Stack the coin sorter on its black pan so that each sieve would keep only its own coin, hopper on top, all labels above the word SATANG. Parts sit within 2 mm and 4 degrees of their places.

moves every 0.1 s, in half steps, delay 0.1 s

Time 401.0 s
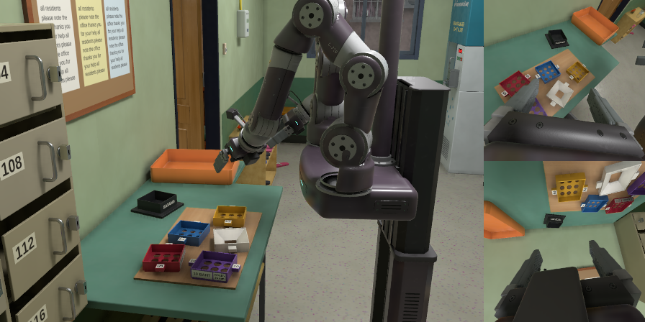C517 R520606638422563503500504400094e565503617 L492602565466566567585491551094e539502515

hold
B500499502
B498498508
R500498500 L500500500 B496496516
B495493525
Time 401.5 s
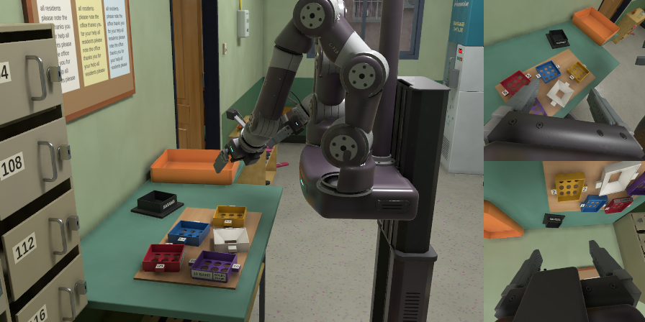C517 R519606638422563502501504400094e565503618 L492602564465566567585491553094e539502515

B493490533
B492488541
R501500502 B490486547
B489484554
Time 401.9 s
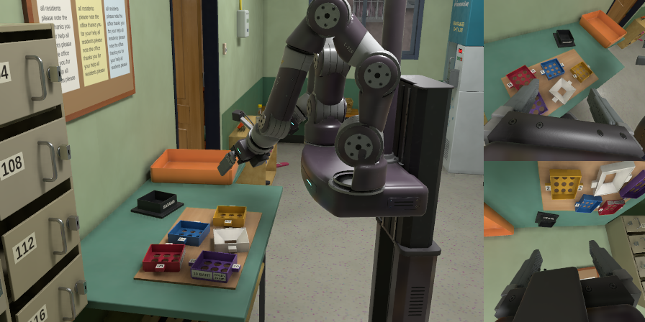C517 R514606635423563493512504401094e562503620 L495602559458566563579491561094e546502515

B488483561
B487481566
B486479571
B485478576
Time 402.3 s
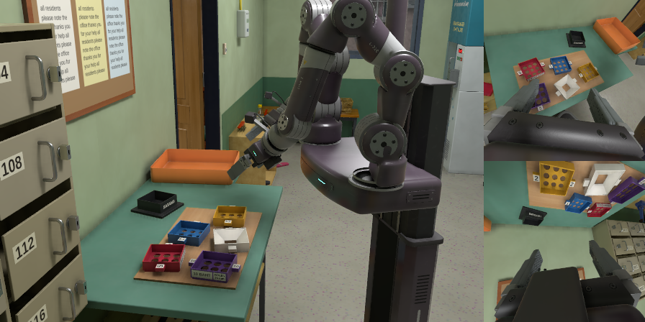C517 R506606630425563479530504405094e556503623 L501602552448566554566491574094e558502517

L501498502 B485477579
B484476583
B484475585
B483475585
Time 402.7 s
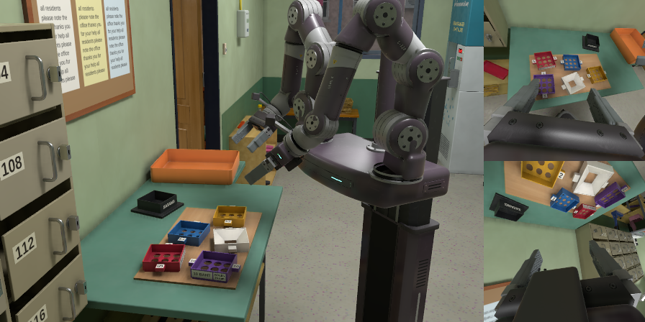C517 R497606621432563462551504414094e547503626 L510602544437566540547491588094e574502524

B483474586
B483475585
B484476583
B484476581
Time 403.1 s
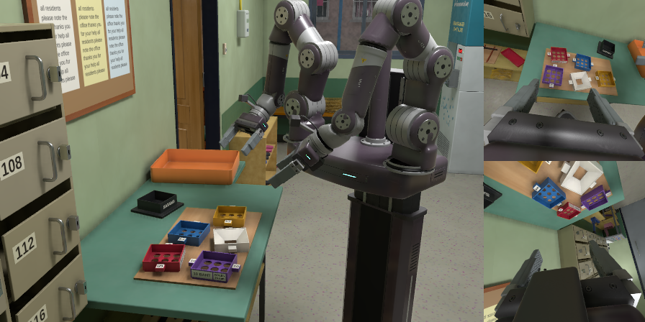C517 R490606610444563447571504430094e537503627 L522602538428566523524492597094e589502535

B485476579
B486478575
B487480571
B487481565
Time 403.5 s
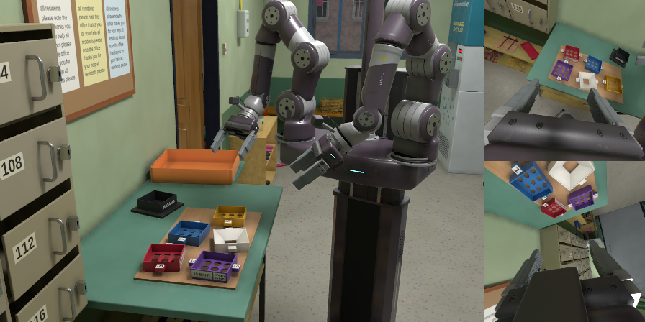C517 R485606598457563435585504447094e528503626 L533602536425566506501492600094e599502547

B488483559
B489485552
B491487546
B492489538
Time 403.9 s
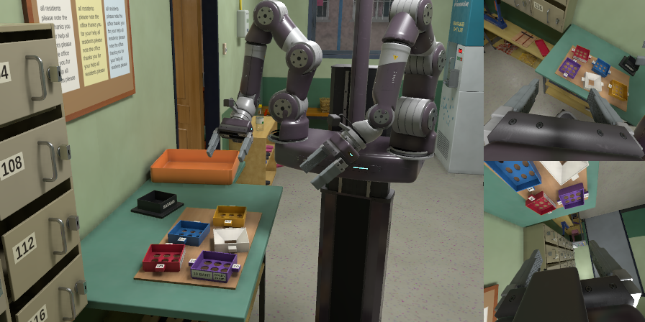C517 R484606589469563429593504463094e521503623 L542602536425566494484492598094e605502559

B494492530
B495494522
B497496514
hold
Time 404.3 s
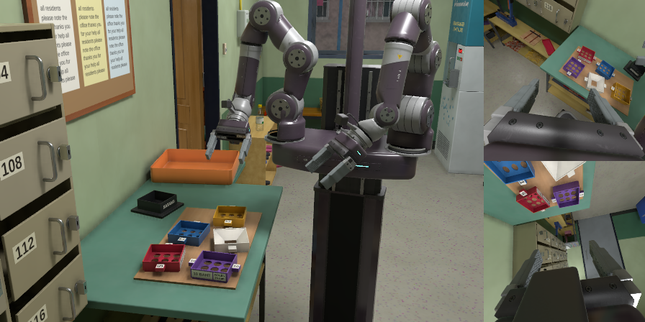C517 R484606585475563427595504470094e518503621 L546602536426566487476492597094e608502565

hold
hold
R496510505504500499460e485504503 B500500500
R487526517510500497460e467506509
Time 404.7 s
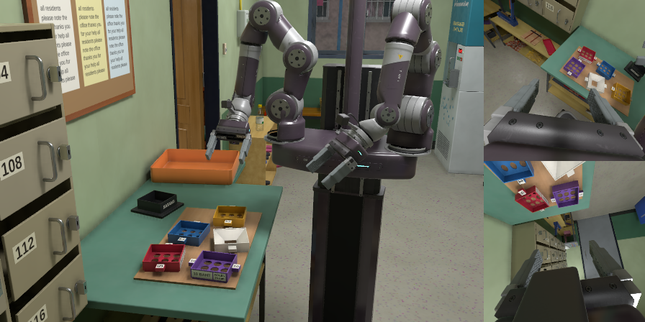C517 R484607584475563427596504471094e517503621 L546602536426566487476491597094e608502566

R475550533520500493462e449514512
R463572547530500490500e438524513
R455588557536500488500
R453596561541500488500
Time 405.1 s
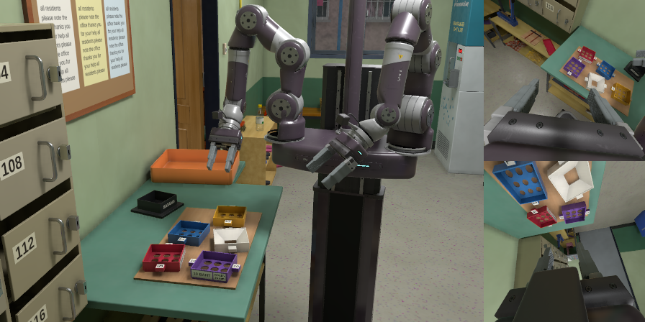C517 R478619592479575438596503472047e507506624 L546602536426566487476491597094e608502566

R453600564542500487500
R453600564541500488500
R453600564541500488500
R455596560539502489500
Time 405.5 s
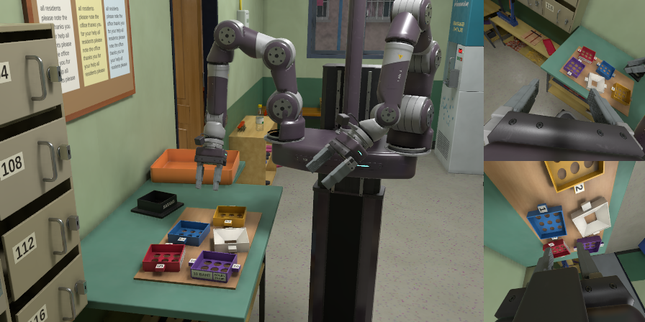C517 R468641605489591461597501474047e490517625 L546602536426566487476491597094e608502566

R462584550533502491500
R473572537525502494500
R482550523518502497500
R490528510
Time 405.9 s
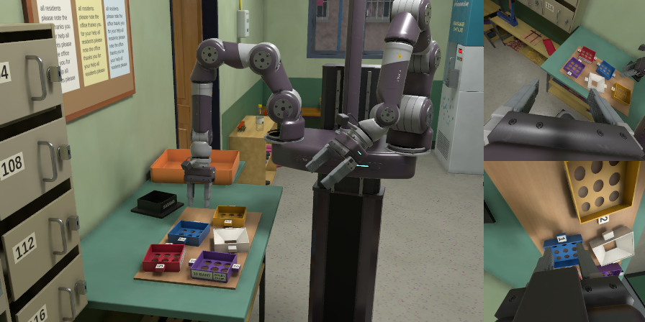C517 R461658615495598480596499473047e476531625 L546602536426566487476492597094e608502566

R497512502506500501500
hold
hold
hold
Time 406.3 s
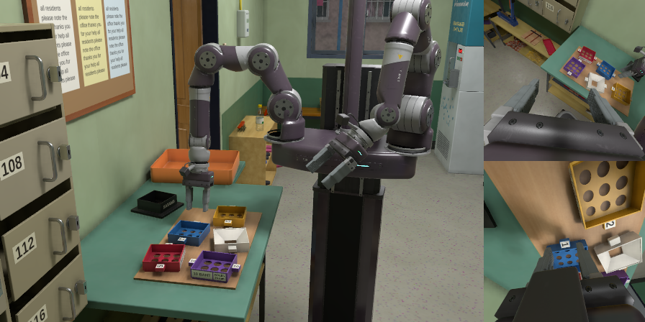C517 R461661615496599484596500473047e475535623 L546602536426566487476491597094e608502566

hold
hold
R503496500
hold
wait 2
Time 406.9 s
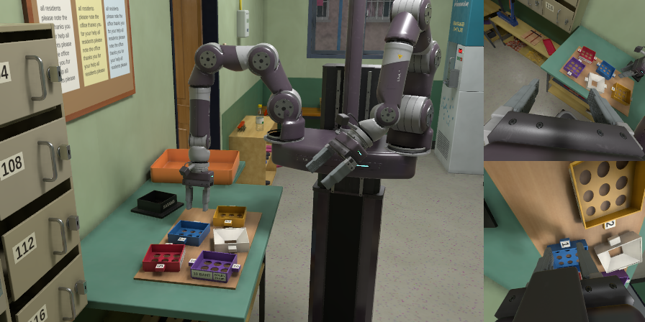C517 R461661615495599484596500473047e475534623 L546602536426566487476492597094e608502566

R502510499
R500524497
R502540496
R501550494
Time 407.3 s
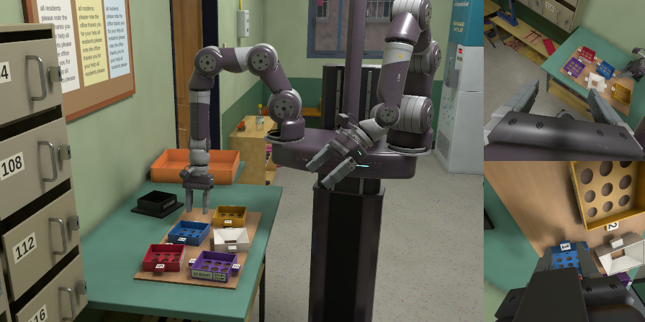C517 R461665615496599484596500473047e474537623 L546602536426566487476492597094e608502566

R500548493
R498538494
R500524497
R500514497
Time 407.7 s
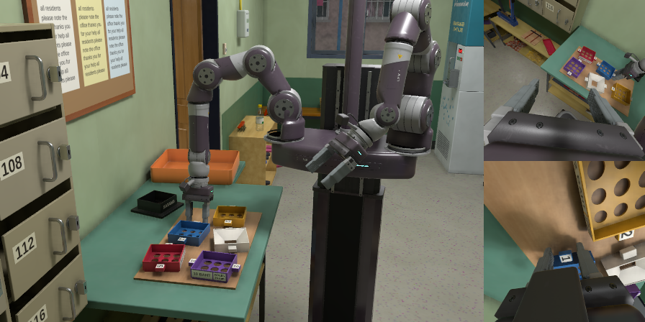C517 R460674614496599484596500473047e473547622 L546602536426566487476492597094e608502566

hold
hold
hold
R501498502500500500460
R503498500500500500460
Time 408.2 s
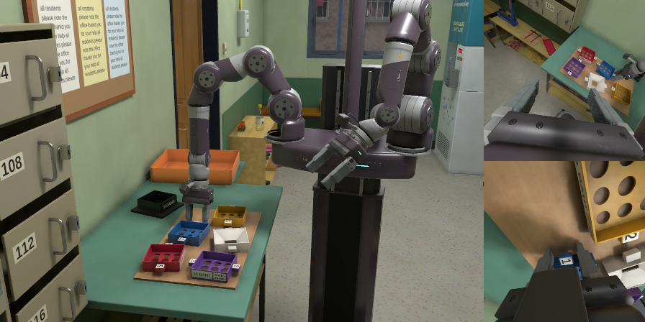C517 R460676614496599484596500473047e473549622 L546602536426566487476491597094e608502566

R503498500500500500460
R502498499500500500490
R502496499500500500490
R502490499500500500490
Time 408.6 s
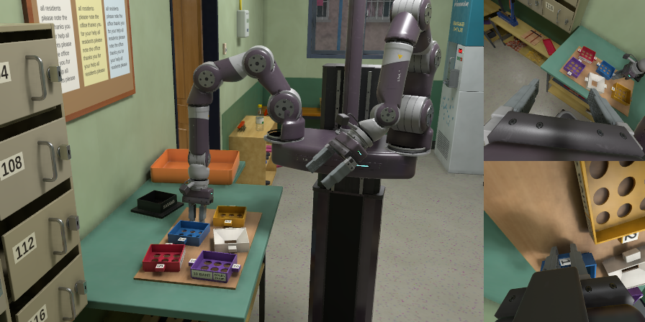C517 R460676614496599484596500473024e473549622 L546602536426566487476492597094e608502566

R501478502
R503464500
R503452500
R503454500
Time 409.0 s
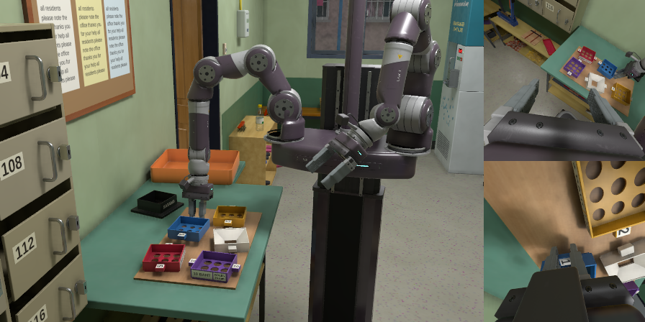C517 R460670614496599484596500473024e474545622 L546602536426566487476492597094e608502566

R503464500
R502480499
hold
R502498499
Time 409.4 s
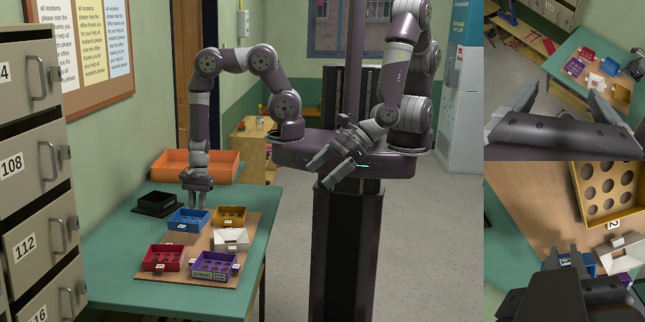C517 R460664614496599484596500473024e474538622 L546602536426566487476492597094e608502566

hold
hold
hold
R497492502498492501500
R492488506498482501500
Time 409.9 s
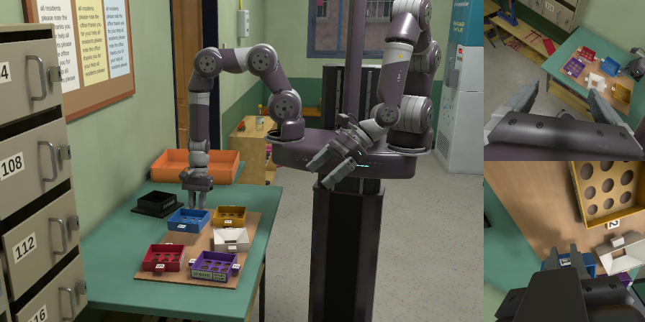C517 R460664614496599484597500474024e474538622 L546602536426566487476491597094e608502566

R485486511500468500500
R477486516499452498500
R470488520499442498500
R468490524499436498500
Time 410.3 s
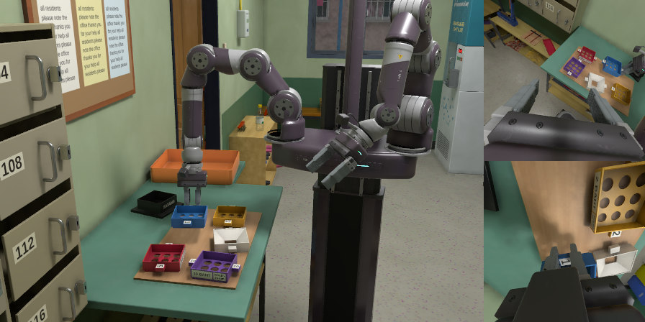C517 R456662616501598482600499502024e468535624 L546602536426566487476491597094e608502566

R464490526499434498500
R464490526500434500500
R464492529502434499500
R466492528502434499500
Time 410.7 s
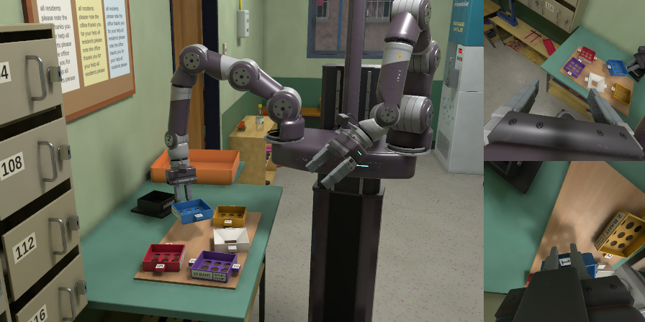C517 R448660621511598484588498548024e462536627 L546602536426566487476491597094e608502566

R463492527502434499500
R463492527500432497500
R463494527500434497500
R463496527502436499500
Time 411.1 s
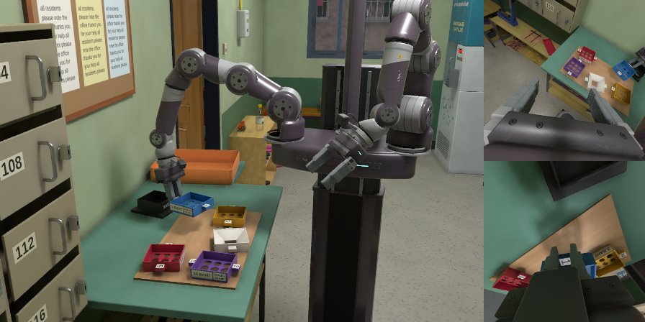C517 R440659627519598491555497584024e460539627 L546602536426566487476491597094e608502566

R463496527502434499500
R462496525502434499500
R462496525502434499500
R460496527502436499500
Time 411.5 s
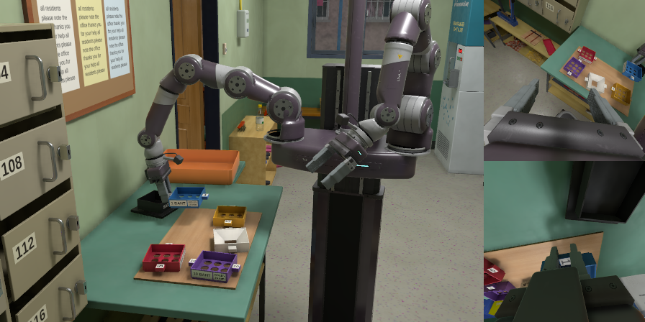C517 R432659633522598502509496600024e458543626 L546602536426566487476491597094e608502566

R461496528502436499500
R461496528502434499500
R460496527503434500500
R459498525503436500500
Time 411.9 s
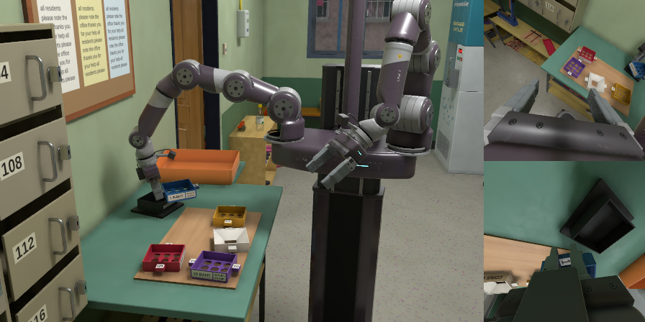C517 R423659639519597513461495592024e456548625 L546602536426566487476492597094e608502566

R459500525503436500500
R460500524503436500500
R464500522503442500500
R470502517503454500500
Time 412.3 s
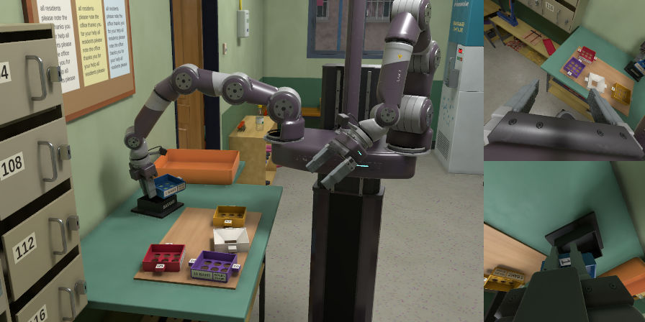C517 R414659644511597522424494564024e455551625 L546602536426566487476491597094e608502566

R479504513501468502500
R490504507501482502500
R497502502501492502500
hold
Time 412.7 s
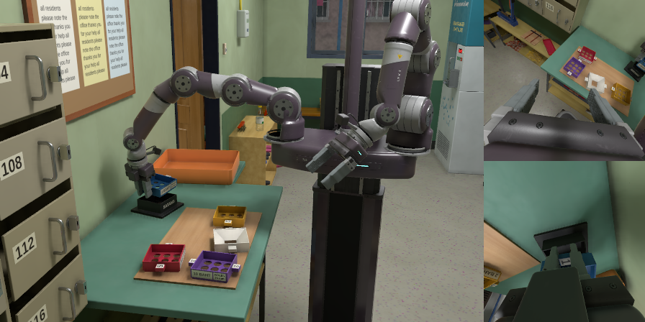C517 R410660646506597525412493547024e455553626 L546602536426566487476492597094e608502566

hold
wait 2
R500506497
R501514494500498500500
R501516494
